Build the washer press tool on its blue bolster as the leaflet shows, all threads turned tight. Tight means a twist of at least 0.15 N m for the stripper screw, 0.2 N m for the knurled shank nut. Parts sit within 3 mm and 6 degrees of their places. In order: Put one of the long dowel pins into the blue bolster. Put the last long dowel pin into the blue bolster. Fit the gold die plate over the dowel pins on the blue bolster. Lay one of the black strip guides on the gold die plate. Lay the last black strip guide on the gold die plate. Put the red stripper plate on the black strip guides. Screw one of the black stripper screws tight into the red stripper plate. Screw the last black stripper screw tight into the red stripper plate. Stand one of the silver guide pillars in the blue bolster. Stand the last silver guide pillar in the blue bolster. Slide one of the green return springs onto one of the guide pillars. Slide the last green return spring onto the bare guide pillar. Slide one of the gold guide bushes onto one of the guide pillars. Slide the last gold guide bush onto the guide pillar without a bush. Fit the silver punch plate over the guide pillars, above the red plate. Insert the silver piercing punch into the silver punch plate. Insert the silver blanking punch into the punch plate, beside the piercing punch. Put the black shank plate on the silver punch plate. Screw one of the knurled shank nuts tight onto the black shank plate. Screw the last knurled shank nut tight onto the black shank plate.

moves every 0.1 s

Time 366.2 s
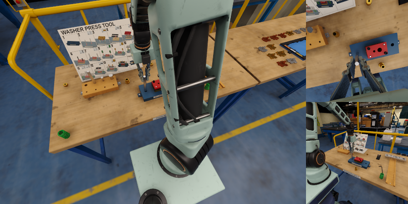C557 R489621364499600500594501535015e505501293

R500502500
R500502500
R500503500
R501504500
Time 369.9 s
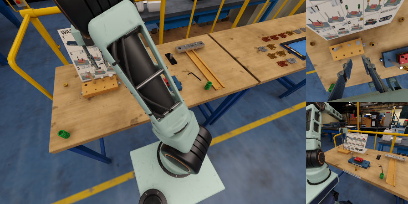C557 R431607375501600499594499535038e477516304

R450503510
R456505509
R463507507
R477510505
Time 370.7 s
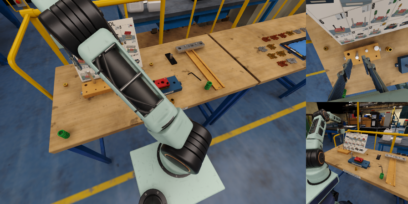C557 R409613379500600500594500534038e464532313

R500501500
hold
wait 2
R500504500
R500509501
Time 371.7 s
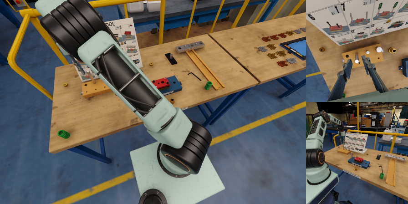C557 R409623379501600499594499534038e463534314

R500512500
R500507500
hold
hold
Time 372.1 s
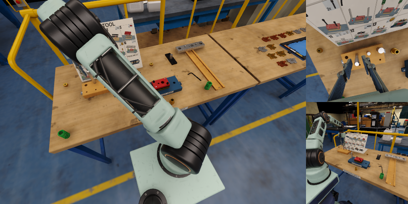C557 R409627379501600499594499534038e461535313

R500499500500500500470
hold
hold
hold
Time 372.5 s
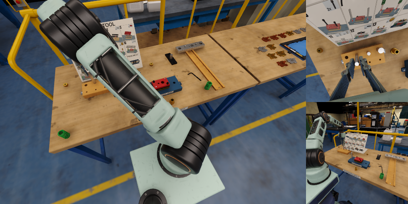C557 R409627380501600499594499534015e461535313

hold
hold
hold
hold
R500494500
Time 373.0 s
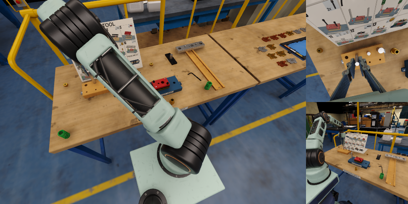C557 R409627380501600499594499534015e462535313

R500485500
R501471500
R506461500
R518458500
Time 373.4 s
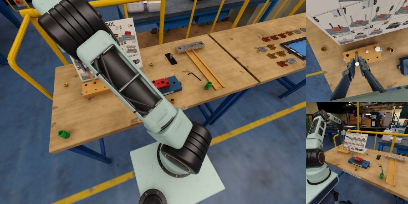C557 R410616379501600499594499534015e464532312

R531463500
R543473500
R550483500500500500500
R552491500
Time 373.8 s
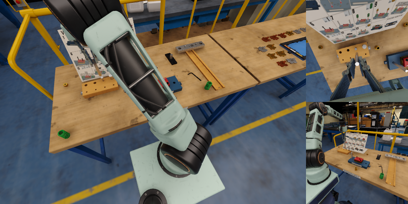C557 R427604380500600500594500534015e475519308

R552495500
R553498501
R552498501
R553499500e522486490
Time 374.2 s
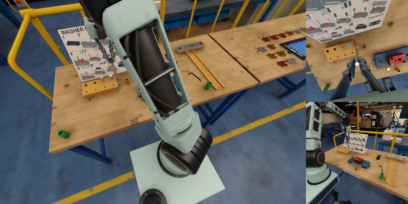C557 R449603380500600500594500535015e487510304

R553499500
R553499500
R552499500
R553500501
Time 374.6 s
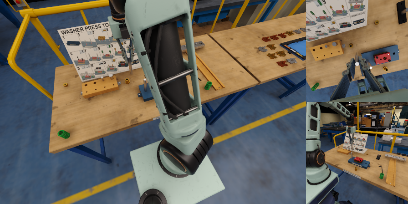C557 R473603380500600500594500535015e497505300

R552499501
R552499500
R553499500
R553500500
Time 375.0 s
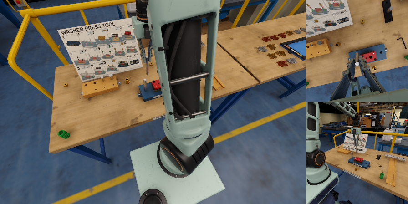C557 R495603380500600500594501535015e505502298

R553501500
R551502500
R551506500
R548512501
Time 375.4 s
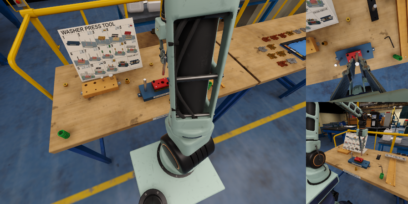C557 R518604380499600499594501535015e511501299

R545518501
R534524500e500505514
R521526500501500499500e497506514
R510524500501500499500
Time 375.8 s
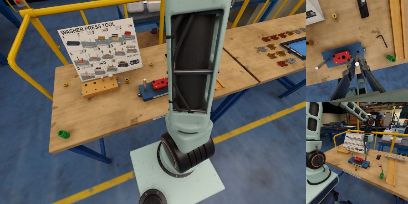C557 R533614380499600499594501535015e512504305

R504518500
R500510500
R499504500
R500501500
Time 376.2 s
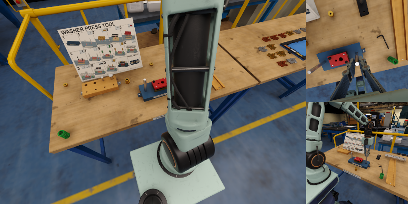C557 R534619380500600500594500534015e511505308

R500500500
hold
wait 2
R500500500
R499501500499500500500
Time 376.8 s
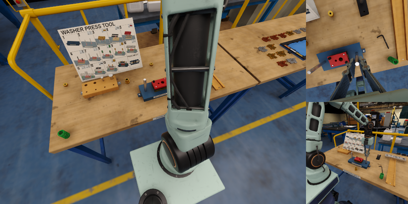C557 R534620380500600500594500534015e511505308

R499501500
R499502501
R500502500500500499500
R500502500
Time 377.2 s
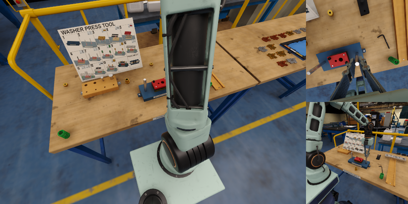C557 R533621380501600499594500534015e511505309

R500502500
R500503500
R500503500
R500503500
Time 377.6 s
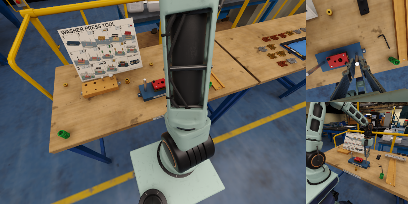C557 R533622380501600499594500534015e510506310

R500504500
R500505500
R500504500
R500504499
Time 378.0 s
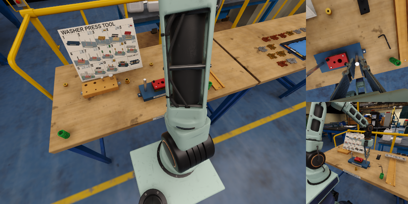C557 R533624380501600499594500534015e510506311

R500504499
R500504500
R500504500
R500504500
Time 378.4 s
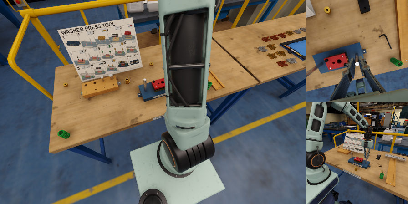C557 R533626380501600499594500534015e510507312

R500503500
hold
hold
R500501500500500500513
R500500500
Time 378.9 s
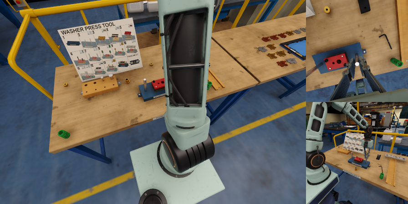C557 R533626380501600499594500534015e510507312

hold
R500499500
hold
hold
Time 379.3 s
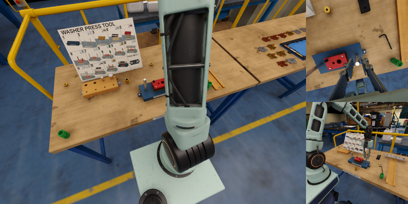C557 R533626380501600499594500534028e510507312

hold
hold
hold
hold
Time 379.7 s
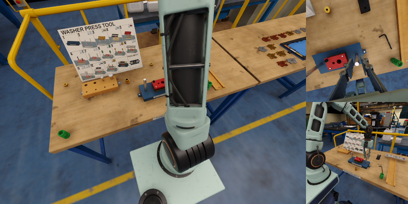C557 R533626380501600499594500534028e510507312

hold
R500493500
R499485500
R495473497
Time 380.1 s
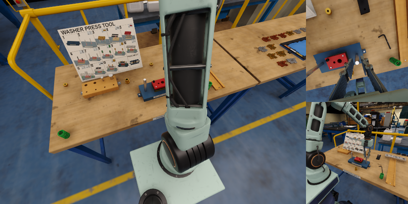C557 R533623380501600499594500534028e510506310

R489467493500500500528
R475471485
R461481477
R454491473
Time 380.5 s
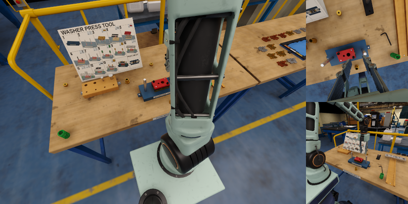C557 R523612374501600500594499534049e512501297

R453496473
R452498473499500501500
R452499473
R452500473
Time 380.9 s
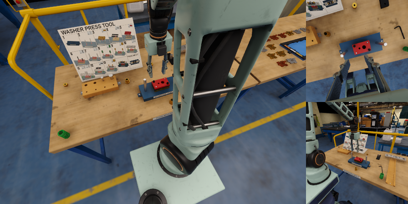C557 R503610362501600500594499534056e514498287

R452500473
R453500473
R453500473
R452500472
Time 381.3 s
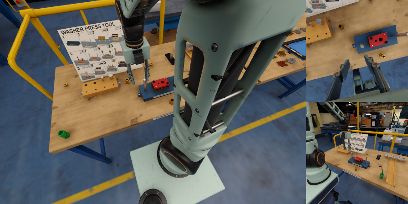C557 R482610350501600500594499534056e514497282

R453500473
R452500472
R452500472
R453500473500500502500
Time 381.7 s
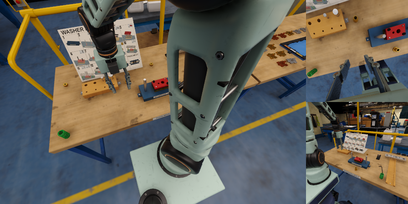C557 R461610338502600500594499534056e511498281

R453500474
R453500473
R453500473
R453501473e476505499
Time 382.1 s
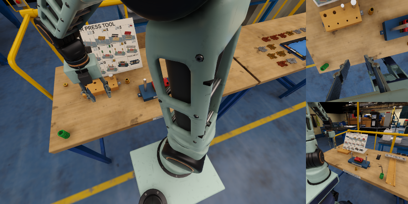C557 R441610327501600500594499534056e503499281

R453500473e474507498
R453500473e474508498
R454500473
R453501473
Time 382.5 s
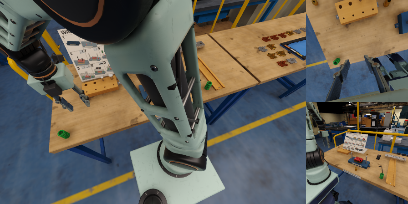C557 R420610315501600500594499534056e491502280

R453503472
R453508473
R456514475
R460524477
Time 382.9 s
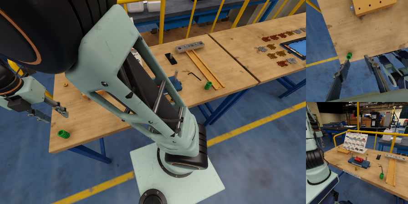C557 R400613303501600500594499534056e477509279

R467532481
R478535488
R489533494
R496527498
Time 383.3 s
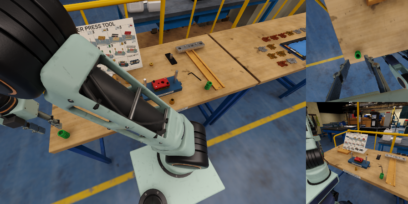C557 R390628297501600500594499534056e465517279

R499520499
R500512500
R500505501
R500501501
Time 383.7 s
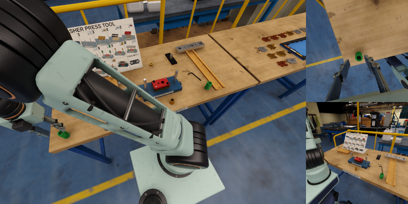C557 R390634297500600500594500534056e463519279

hold
hold
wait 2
R502502500
R504506501
